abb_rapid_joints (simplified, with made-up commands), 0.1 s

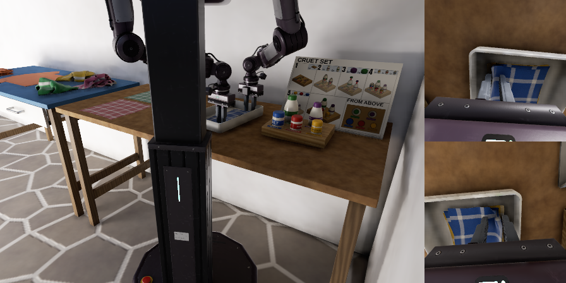R joints 15 17 -24 66 -53 -64 -76, 451 -185 834, 0 0 -100, -56 -83 0, 28. L joints 3 3 -56 77 -15 -76 37, 280 -70 833, 0 0 -100, 56 83 1, 15. Torso joints 945. Base. Camera -819 -199 1232, 90 14 -41, 15 -99 -1
T_ROB_R: MoveAbsJ [14.8,16.9,-23.6,66.2,-53.3,-63.6,-75.7], v10, fine, tool0;
T_ROB_R: g_MoveTo 27.8;
T_ROB_L: MoveAbsJ [2.9,2.7,-56.3,77.3,-14.6,-76.1,36.7], v10, fine, tool0;
T_ROB_L: g_MoveTo 14.7;
Set_torso [945.1];
Set_base [0.0,0.0,0.0];

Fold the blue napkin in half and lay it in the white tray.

T_ROB_R: MoveAbsJ [14.7,16.9,-23.7,66.3,-53.2,-63.7,-75.7], v10, fine, tool0;
T_ROB_R: g_MoveTo 30.0;
T_ROB_L: g_MoveTo 29.9;
